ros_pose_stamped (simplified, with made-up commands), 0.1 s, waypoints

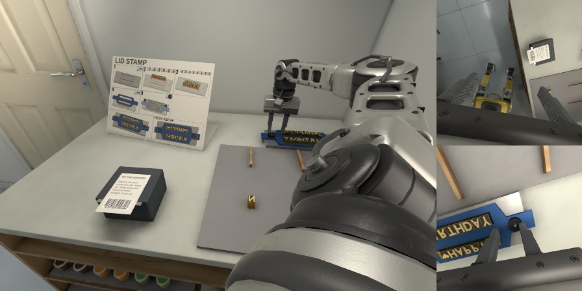R 276 -699 914, 0 0 -100, 91 41 0, 36. L 402 -42 1276, 0 0 -100, 0 -100 0, 110. Base. Head -55 35. Camera 91 -72 1278, 47 -67 -58, -82 -58 0
right_pose: {position: {x: 0.2759, y: -0.6993, z: 0.9142}, orientation: {x: -0.543, y: -0.840, z: -0.002, w: 0.002}}
right_gripper: {position: 0.0365}
left_pose: {position: {x: 0.4016, y: -0.0417, z: 1.2757}, orientation: {x: 1.000, y: 0.000, z: 0.000, w: 0.000}}
left_gripper: {position: 0.1100}
base: {forward: 0.0000, left: 0.0000, turn_left: 0.000}
head: {pan: -0.953, tilt: 0.615}

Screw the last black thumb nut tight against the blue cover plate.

right_pose: {position: {x: 0.2868, y: -0.6940, z: 0.9092}, orientation: {x: -0.479, y: -0.878, z: -0.002, w: 0.002}}
head: {pan: -0.949, tilt: 0.614}
